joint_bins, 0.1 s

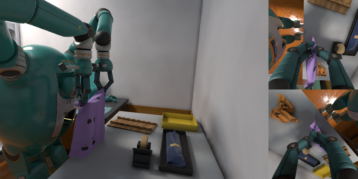R joints 120 82 -89 135 116 -82 -61, 303 -200 270, -1 0 -100, -71 71 0, 0, tips 0 -4 145, 12 -1 144, -12 7 147. L joints 152 37 -115 114 -41 59 76, 310 7 276, 1 8 -100, 100 -1 0, 0, tips 0 5 145, 12 -5 147, -12 -2 147. Torso joints 478. Base. Camera 580 -788 420, -15 98 -17, 99 16 5

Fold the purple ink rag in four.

128 130 128 129 128 127 127 0 128 128 128 128 128 128 128 128 128 128 127 129 128 129 128 129 0 128 128 128 128 128 128 128 128 128 128 128 128 128
